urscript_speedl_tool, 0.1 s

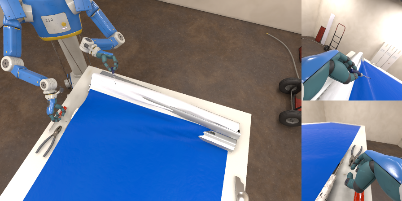R -513 1133 552, 51 82 -25, -44 0 -90, 5, tips 18 32 107, 18 61 108, 6 44 74. L -198 917 776, 32 34 -89, -94 0 -34, 7, tips 15 -36 124, 24 -58 124, 6 -58 125. Base. Camera 1161, 3 85 52, 100 -4 0

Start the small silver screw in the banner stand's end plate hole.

speedl(in_tool([0.005, 0.013, -0.001, 0.40, 0.03, -0.58]), a=5) # right
rq_move(243) # right
set_thumb([0.000, 0.000, 0.000]) # right
set_index([0.000, 0.000, 0.000]) # right
set_middle([0.000, 0.000, 0.000]) # right
speedl(in_tool([0.000, 0.000, 0.000, 0.00, 0.00, 0.00]), a=5) # left
rq_move(255) # left
set_thumb([0.000, 0.000, 0.000]) # left
set_index([0.000, 0.000, 0.000]) # left
set_middle([0.000, 0.000, 0.000]) # left
set_base([0.000, 0.000, 0.00])
